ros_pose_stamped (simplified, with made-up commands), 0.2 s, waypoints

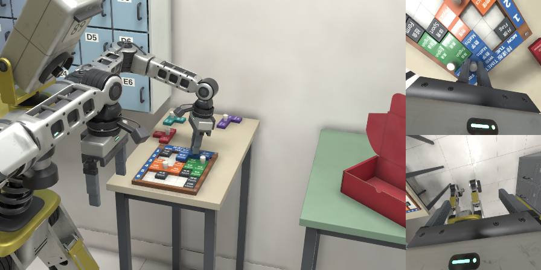R 303 -158 1110, 0 0 -100, 0 -100 0, 110. L 279 507 846, -15 -9 -99, -52 85 0, 16. Base. Camera 747 -1018 1709, -25 86 -45, 96 29 2
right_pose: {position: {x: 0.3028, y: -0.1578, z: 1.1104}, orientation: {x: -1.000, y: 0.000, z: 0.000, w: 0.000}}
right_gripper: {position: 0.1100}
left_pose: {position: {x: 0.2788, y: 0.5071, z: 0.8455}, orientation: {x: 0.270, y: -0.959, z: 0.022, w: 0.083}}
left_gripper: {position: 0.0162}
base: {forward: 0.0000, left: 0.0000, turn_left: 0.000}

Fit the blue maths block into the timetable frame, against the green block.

right_pose: {position: {x: 0.3023, y: -0.1582, z: 1.1106}, orientation: {x: -1.000, y: 0.000, z: 0.000, w: 0.000}}
left_pose: {position: {x: 0.2789, y: 0.5072, z: 0.8411}, orientation: {x: 0.274, y: -0.958, z: 0.023, w: 0.082}}
left_gripper: {position: 0.0002}
base: {forward: 0.0005, left: -0.0001, turn_left: -0.001}
